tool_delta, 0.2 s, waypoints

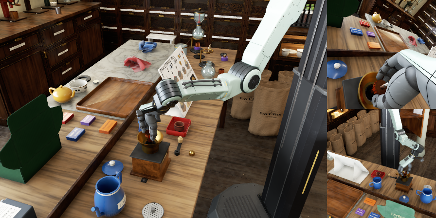R -56 633 871, 0 100 0, -43 0 90, 37, tips 18 27 149, 31 83 150, 8 83 150, -13 51 67. Base. Camera 817, 0 52 86, 100 0 0

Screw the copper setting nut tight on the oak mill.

R498501499500500458510t501495500i500504500m500506499r500498508 B500500500
